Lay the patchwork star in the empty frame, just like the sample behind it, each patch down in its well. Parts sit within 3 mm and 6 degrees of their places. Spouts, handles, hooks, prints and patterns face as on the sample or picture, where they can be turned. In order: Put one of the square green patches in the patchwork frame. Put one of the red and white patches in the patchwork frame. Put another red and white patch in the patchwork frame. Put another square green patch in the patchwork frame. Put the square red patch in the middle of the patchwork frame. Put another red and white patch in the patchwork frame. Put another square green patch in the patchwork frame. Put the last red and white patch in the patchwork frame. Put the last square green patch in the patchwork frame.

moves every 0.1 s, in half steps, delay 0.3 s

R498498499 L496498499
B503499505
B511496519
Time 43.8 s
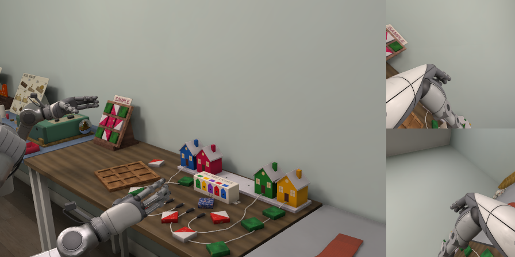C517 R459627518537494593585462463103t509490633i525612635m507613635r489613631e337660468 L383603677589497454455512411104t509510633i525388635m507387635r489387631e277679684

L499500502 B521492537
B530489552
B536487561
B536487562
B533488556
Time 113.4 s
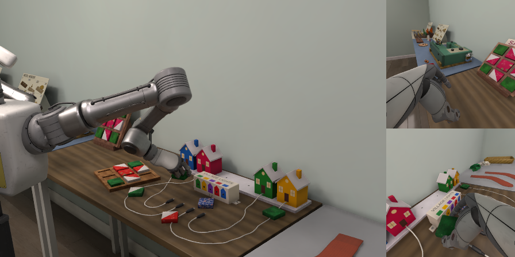C517 R474665643532579553583503445032t513517634i516584635m507549568r489547560e478570587 L321654736554579530552497415038t513486634i516412635m507453580r489457571e239565711

R422510580499532502500t499514498
R424514578501532503500t499514498
R424518578501530503500t499514498e431528620
R430522573501528503500t499514498e424518610
R437522566500524500500t499514498e426512592
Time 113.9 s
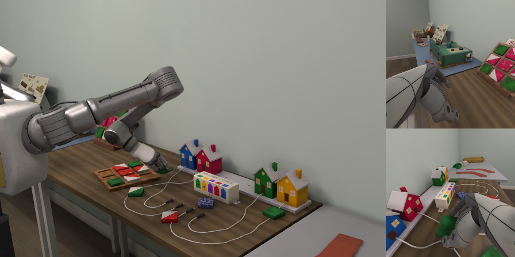C517 R455668664546579541564503423032t513517634i517584636m507549568r489547560e467577627 L321654736554579530552497415038t513486634i516412635m507453580r489457571e239565710

R450524551502520501500t499514498e440520568
R465526537502514501500t499514498e457528548
R481528521501508503500t499514498e476528527
R493524507t499514498
R498514499502500501500t499514498
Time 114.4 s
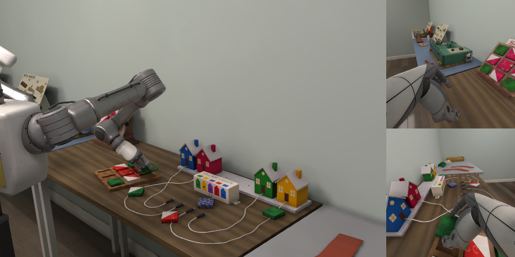C517 R440674679553579530545503411032t513517634i517584636m507549568r489547560e450582649 L321654736554579530552497415038t513486634i516412635m507453580r489457571e239565710

Rt499514498
Rt499514498
Rt499514498
R501500498t499514498
R501504498t499514498
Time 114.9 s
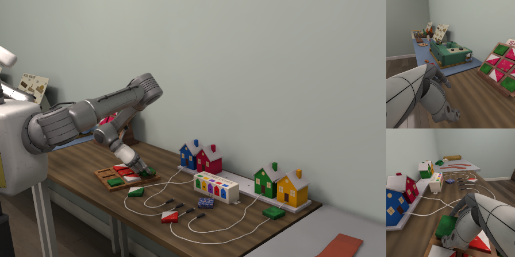C517 R439678681553579529544504410032t513517634i517584636m507549568r489547560e449585651 L321654736554579530552497414038t513486634i516412635m507453580r489457571e239565710

R502510501500502500500t499514498
R502514501t499514498
R501512498t499514498
R501508496t499514498
R499504497t499514498
R499502497t500514498
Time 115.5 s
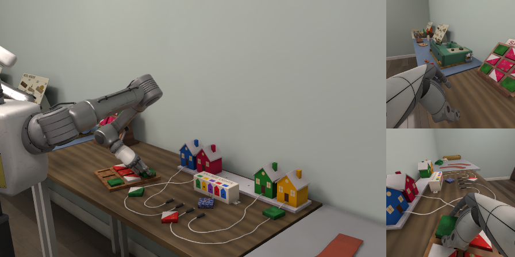C517 R439680681553580529543503410032t513517634i517584636m507549568r489547560e448587652 L321654736554579530552497414038t513486634i516412635m507453580r489457571e239565710

Rt500514498
Rt500514498
Rt500514498
Rt499512498i500487498
Rt500505500i500495500
R501498498t500499500i500501500
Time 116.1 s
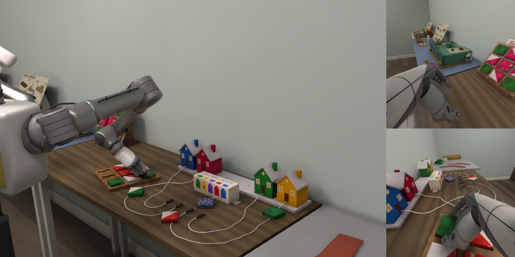C517 R439681681553579529543504410033t513517634i517584635m507549568r489547560e448588652 L321654736554579530552497414038t513486634i516412635m507453580r489457571e239565710

R502498497
R503498495i500501500
Rt500499500
R501498496t500498500i501502500
hold
Ri500502500m500500501
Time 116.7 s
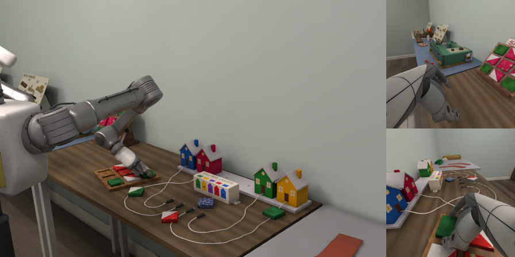C517 R439681681553580529544504410036t513515634i517586636m507549568r489547560e448587651 L321654736554579530552497414038t513486634i516412635m507453580r489457571e239565710

R501492498m500499503r500499503
R501486498
R499480497m500499505r500498505
R501476496i499500500m500500506r500499505
R501480498m500500506r500499505
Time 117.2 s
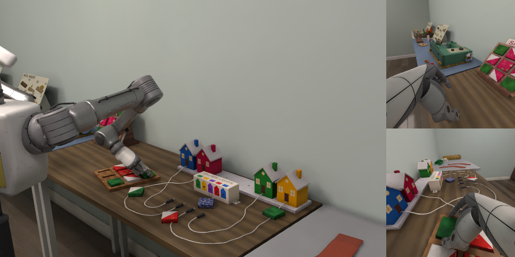C517 R439680681553579529544504410038t513514634i517588636m507548570r489546562e449586651 L321654736554579530552497414038t513486634i516412635m507453580r489457571e239565710

Rm500500505r500499505
Rm500500504
R499500497r500499502
hold
Rr500500501
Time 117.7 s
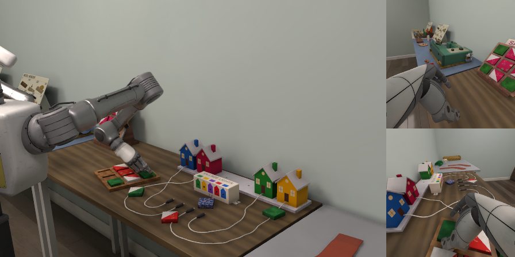C517 R439676681553579529543504410038t512513634i516588636m507547579r489544570e449584650 L321654736554579530552497414038t513486634i516412635m507453580r489457571e239565710

R501496496t499496500i500504500
R501488496t499493500i500507500
R504478491500502500500t499492500i500508500
R507474476500504500500
R514474456500506500500
R522476437500510500500
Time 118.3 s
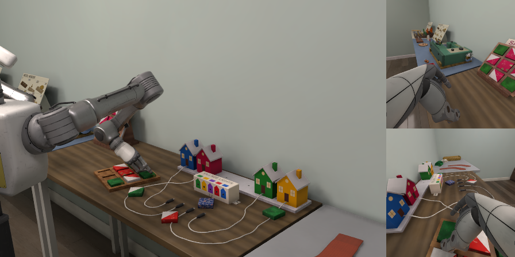C517 R439674680553580529543504410047t511507634i516595636m507547580r489544571e450582650 L321654736554579530552497414038t513486634i516412635m507453580r489457571e239565710

R526478421497514501500
R529484408497516501500
R532488401499516502500
R532492398499516502500
R532494398500518500500
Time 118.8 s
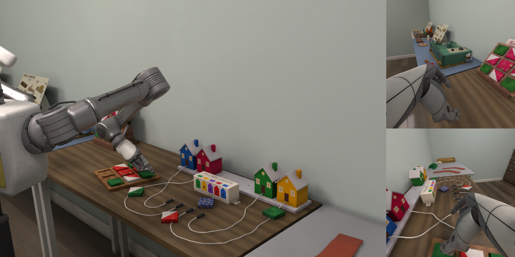C517 R445668663556580523534503406051t511505634i516597636m507547580r489544571e459578639 L321654736554579530552497414038t513486634i516412635m507453580r489457571e239565710

R532496398498518499500
R532500398497518501500e536496430
R533502396499518502500e532494425
R532504398499518502500
R532506398499516502500
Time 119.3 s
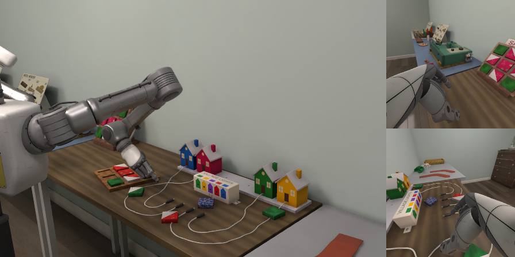C517 R454667636558580515520503402051t511505634i516597636m507547580r489544571e471576620 L321654736554579530552497414038t513486634i516412635m507453580r489457571e239565710

R532508398497516501500
R531510400497518501500
R530516404500516500500
R527520412500514500500
R521522424500512500500
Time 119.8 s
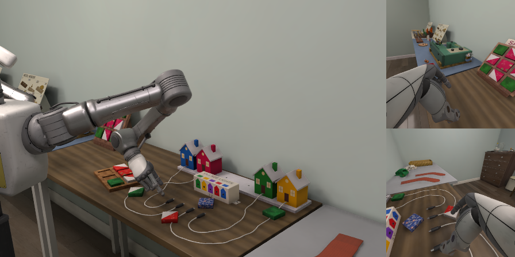C517 R462669609558581505505503400051t511505634i516597636m507547580r489544571e479575595 L321654736554579530552497414038t513486634i516412635m507453580r489457571e239565710

R516524443499510502500
R512526462499508502500
R506524480
R500518493
hold
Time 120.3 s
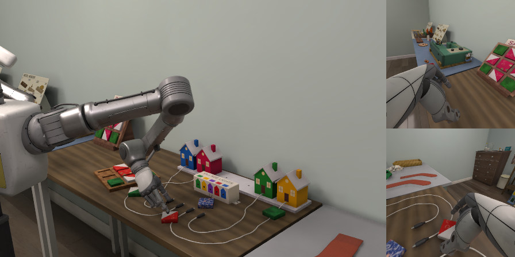C517 R468676591558582499495503400051t511505634i516597636m507547580r489544571e481578578 L321654735554579530552497414038t513486634i516412635m507453580r489457571e239565710

hold
R498498499
hold
hold
hold
R497498501
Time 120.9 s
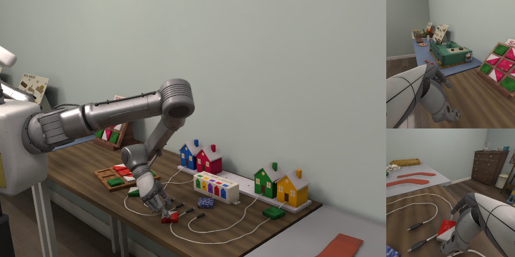C517 R468679590557582499495503400051t511505634i516597636m507547580r489544571e481579579 L321654736554579530552497414038t513486634i516412635m507453580r489457571e239565710

hold
hold
R498500499
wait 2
R498506499t501504500i500497500
R497518498t501507500i500493500
R497524498t502510500i500490500
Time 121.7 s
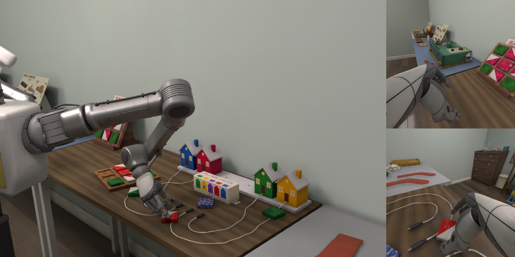C517 R468679590557582499495503400051t511505634i516597636m507547580r489544571e481579580 L321654736554579530552497414038t513486634i516412635m507453580r489457571e239565710

R498524499501500498500t502510500i500490500
R499516497t502510500i500490500
Rt500503500i500497500r500500499
R498500499t500507499i501493499m500500497r500500497
Rt500513498i501487498
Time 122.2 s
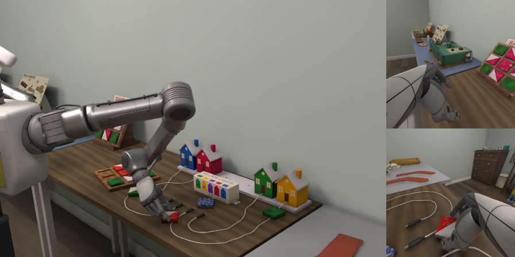C517 R468684590558581499494503400034t513516634i516586636m507547580r489544571e482583583 L321654736554579530552497414038t513486634i516412635m507453580r489457571e239565710

Rt500513498m500500496r500500497
Rt501515498i501485498m500500497r500500497
Rt501514498m500500497r500500497
Rt501514498m500500497r500500497
Rt501514498m500500497r500501497
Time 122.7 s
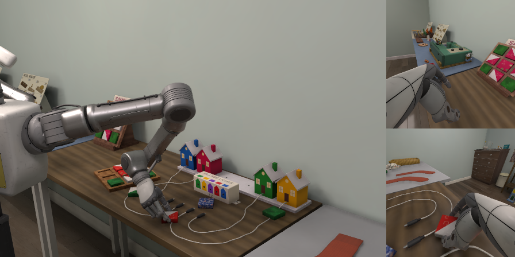C517 R468684590558581499494503400032t513517634i517584635m507547576r489544568e482583583 L321654736554579530552497414038t513486634i516412635m507453580r489457571e239565710

Rt501514498m500500497r500501497
Rt501514498m500500497r500501497
R498494499t501514498m500500497
R498484499t501514498m500501497r500501498
R495470504t501514498
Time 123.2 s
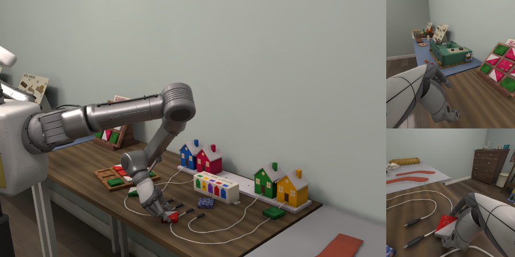C517 R468684590558581499494503400032t513517634i517584635m507547571r489545563e482583583 L321654736554579530552497414038t513486634i516412635m507453580r489457571e239565710

R488460514500498500500t501514498r500501499
R474458531500494500500t501514498
R460458548498492499500t501514498
R448464564498490499500t501514498
R443470575500488500500t501514498e484498603
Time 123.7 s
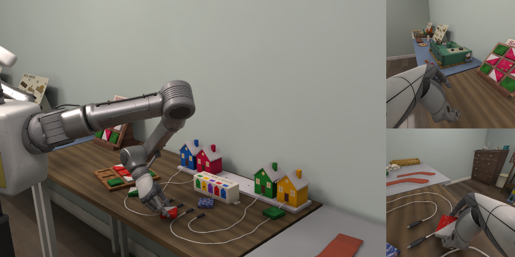C517 R466678592558582500495503400032t513517634i517584635m507548568r489546560e481579583 L321654735554579530552497414038t513486634i516412635m507453580r489457571e239565710

R438478579500486500500t501514498
R435482579501486498500t501514498
R435486579500486500500t501514498
R435488579502486501500t501514498
R437492580502486501500t501514498e450504599 L499498497
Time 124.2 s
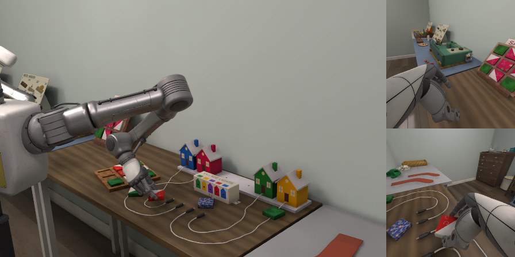C517 R452670611558581506506502400032t513517634i517584635m507548568r489546560e476580609 L321654736554579530552497415038t513486634i516412635m507453580r489457571e240565711

R437494580502486501500t501514498e431486606
R437496580500486500500t501514498e429484599
R437496580500486500500t501514498e431494586
R435500579502486501500t501514498e433502575
R437502580502486501500t501514498e419488575
